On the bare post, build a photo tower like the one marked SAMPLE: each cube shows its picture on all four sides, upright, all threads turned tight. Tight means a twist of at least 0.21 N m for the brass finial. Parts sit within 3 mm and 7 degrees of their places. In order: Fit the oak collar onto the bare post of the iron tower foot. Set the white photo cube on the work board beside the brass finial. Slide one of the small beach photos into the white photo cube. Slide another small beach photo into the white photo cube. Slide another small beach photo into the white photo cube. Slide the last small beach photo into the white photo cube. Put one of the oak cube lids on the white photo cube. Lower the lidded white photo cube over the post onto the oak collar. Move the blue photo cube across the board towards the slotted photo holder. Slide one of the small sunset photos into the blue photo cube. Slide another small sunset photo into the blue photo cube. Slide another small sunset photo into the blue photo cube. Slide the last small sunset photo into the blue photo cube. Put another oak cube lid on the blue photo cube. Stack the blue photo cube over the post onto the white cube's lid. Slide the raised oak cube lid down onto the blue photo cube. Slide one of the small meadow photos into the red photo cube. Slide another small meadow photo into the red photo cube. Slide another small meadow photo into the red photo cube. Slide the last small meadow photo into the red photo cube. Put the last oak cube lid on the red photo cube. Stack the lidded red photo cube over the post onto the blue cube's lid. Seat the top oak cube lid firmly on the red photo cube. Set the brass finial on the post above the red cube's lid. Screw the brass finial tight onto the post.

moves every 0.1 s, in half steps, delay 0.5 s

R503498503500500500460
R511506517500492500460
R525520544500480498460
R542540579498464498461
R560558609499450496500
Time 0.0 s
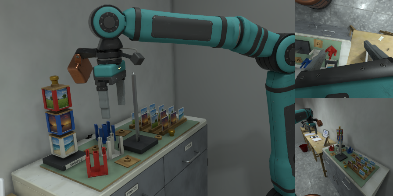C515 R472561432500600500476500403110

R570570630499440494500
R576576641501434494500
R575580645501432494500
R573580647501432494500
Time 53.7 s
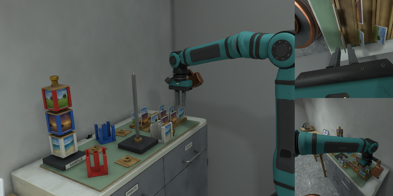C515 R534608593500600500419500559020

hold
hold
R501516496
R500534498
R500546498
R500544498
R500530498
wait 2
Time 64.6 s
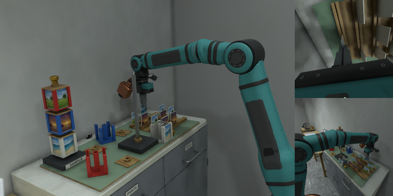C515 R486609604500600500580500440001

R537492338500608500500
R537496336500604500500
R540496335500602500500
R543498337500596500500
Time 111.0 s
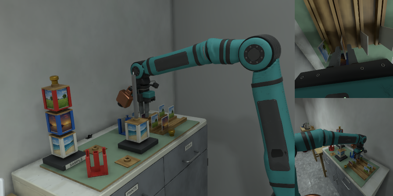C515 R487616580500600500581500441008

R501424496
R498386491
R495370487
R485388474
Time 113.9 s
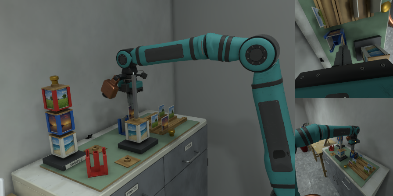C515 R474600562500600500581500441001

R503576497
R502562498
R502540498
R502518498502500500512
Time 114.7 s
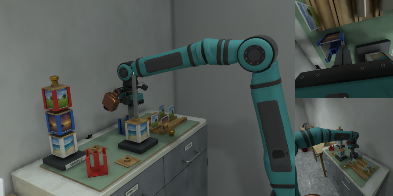C515 R474615562500600500581499441001

hold
hold
R502464498
R502430498
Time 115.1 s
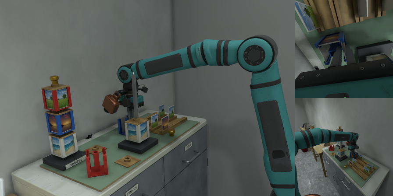C515 R474617562500600500581500441013

R507396497
R517388497500500500507
R545414499
R578452500
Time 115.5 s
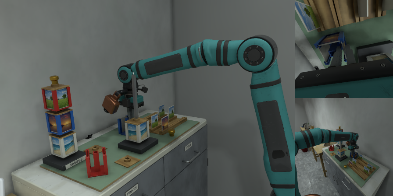C515 R474617562500600500581500441013

R616494500
R643524500
R651538500
R646542498500500500500
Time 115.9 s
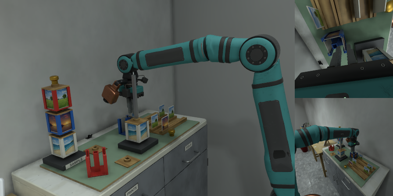C515 R475603562500600500581500441020

R621536499
R592528499
R558518498
R531508498
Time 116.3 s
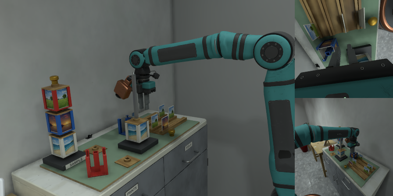C515 R491602562500600500581500441020

hold
hold
hold
hold
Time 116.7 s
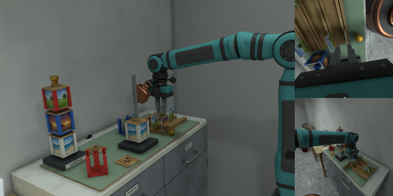C515 R509607562500600500581500441020

R502516498
R502534498500498500500
R502546498
R500544498
R500530498
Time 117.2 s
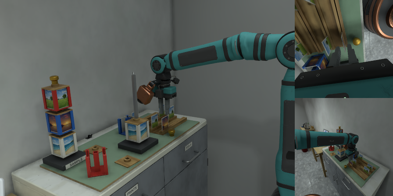C515 R511608562500600500581500441020

hold
hold
R502500500500500500480
hold
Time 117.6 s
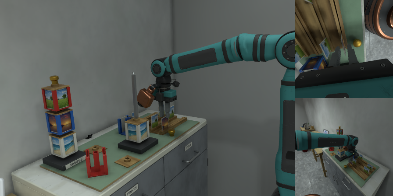C515 R511613563500600500581500442020

hold
R500498498
hold
hold
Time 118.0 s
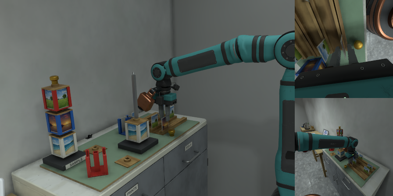C515 R511616562500600500581500442020

R500466498
R498432498500502502500
R489394496500514502500
R473378494500534500500
R442386492500564500500
R414404490500592500500
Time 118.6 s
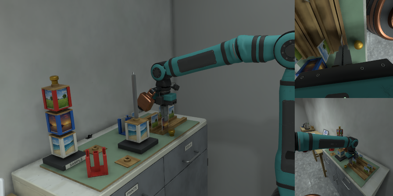C515 R511616563500600500581500442001

R392428487500612500500
R380444487500622500500
R374462487500626500500
R369476490500626500500
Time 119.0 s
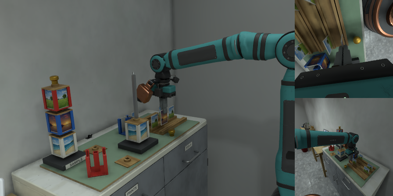C515 R510604562500600500578500438001

R368494494500622500500
R372510495502616500500
R388522498502600500500
R408528499502580500500
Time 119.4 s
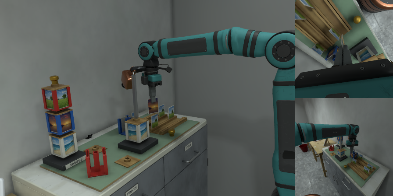C515 R496592561500600500538500407001

R439534499500552502500
R465536499500530502500
R484528497
hold
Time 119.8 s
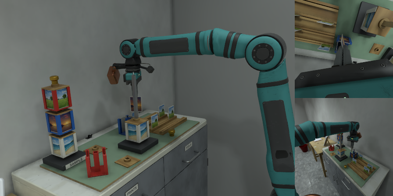C515 R476590560501600500475500403001

hold
hold
hold
R502500498
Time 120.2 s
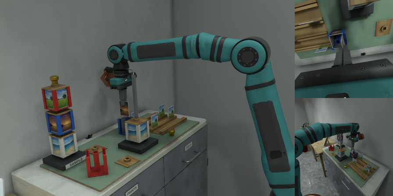C515 R464595560500600500443500418001

R502502500
R502510500
R502514500
R500514498
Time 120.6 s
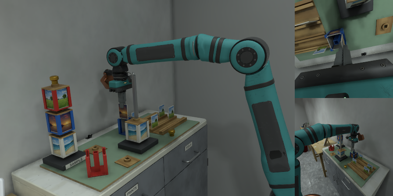C515 R463597560500600500441500419001

hold
hold
hold
hold
R502522498
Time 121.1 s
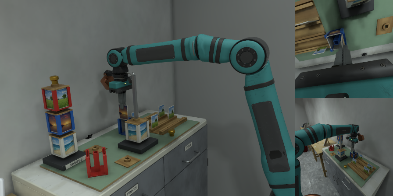C515 R464598560500600500441500419001

R502546498
R502572498
R502582498
R500576498
R502562498
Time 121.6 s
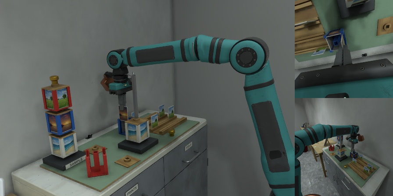C515 R463600560500600500441500419001

R502538498
R502520498500500500512
hold
hold
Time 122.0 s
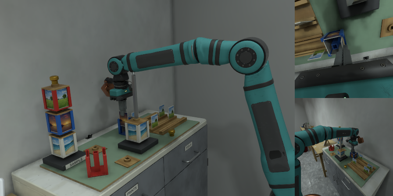C515 R463608560500600500441500419001

R500498498
hold
hold
R500464498
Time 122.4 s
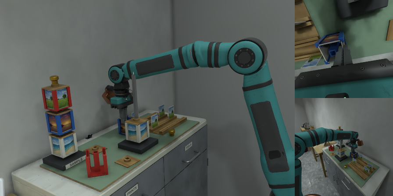C515 R464616560500600500441500419013

R502428498
R502382498
R503348497502500500529
R502330492500498500500
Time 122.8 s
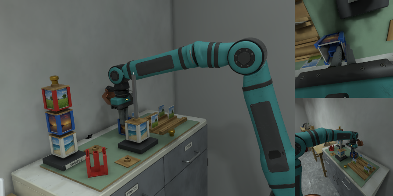C515 R464617560500600500441500419013

R504322482500496500500
R506326462500490500500
R509340439500484500500
R513374403500476500500
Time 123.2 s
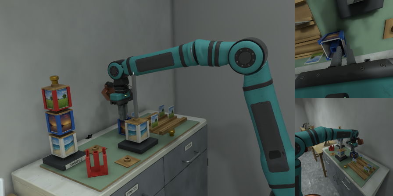C515 R463609560500600500441500419013

R517414371500468500500
R519454343500464500500
R522478329500464500500
R522490321500470500500
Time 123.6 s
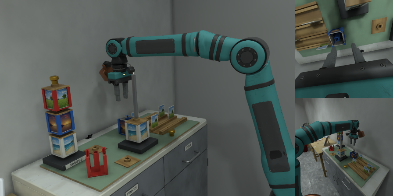C515 R464584559500600500443500418042

R522496321500478500500
R522506323498486500500
R522520331498492500500
R519556353
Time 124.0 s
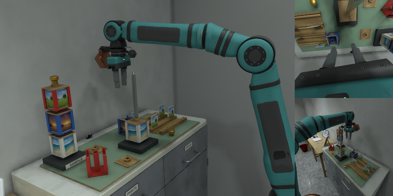C515 R465568542500600500455500411042

R515596381
R512634417
R507660446
R506672471
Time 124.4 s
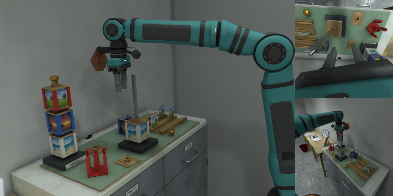C515 R469567516500600501468501405042

R505674487
R503666495
R502650498
R502622500
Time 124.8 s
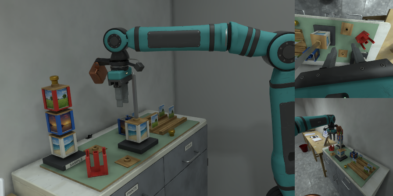C515 R471578496500600501469501405042

R502592500
R504556501
hold
hold
